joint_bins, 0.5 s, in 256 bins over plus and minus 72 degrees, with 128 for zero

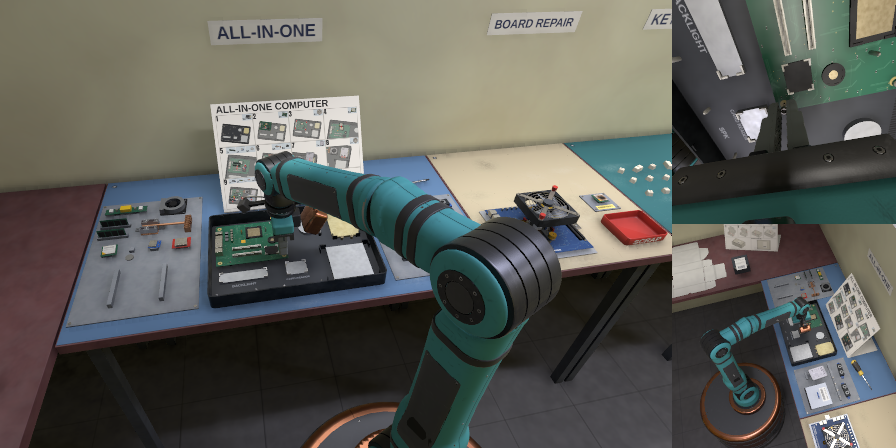R joints -32 -7 118 0 69 114, 489 265 35, 0 0 -100, 99 14 0, 8. Camera -293 213 786, 75 -8 -65, -7 -100 3

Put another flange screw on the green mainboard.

128 128 129 128 127 128 16
